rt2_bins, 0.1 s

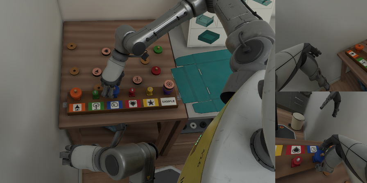R 480 -239 845, 1 -1 -100, 5 100 -1, 49, tips 13 18 134, 26 83 135, 7 84 136, -11 44 69. L 410 46 926, 19 -29 -94, -86 -51 -2, 104, tips 9 10 133, 25 -112 135, 6 -113 135, -11 -113 131. Base. Camera 202 209 1718, 19 -48 -86, -88 -47 7

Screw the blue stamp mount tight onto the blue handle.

0 128 128 128 128 129 169 134 128 128 128 128 128 128 128 128 128 128 128 128 128 128 128 128 128 128 0 128 128 128 128 128 128 128 128 128 128 128 128 128 128 128
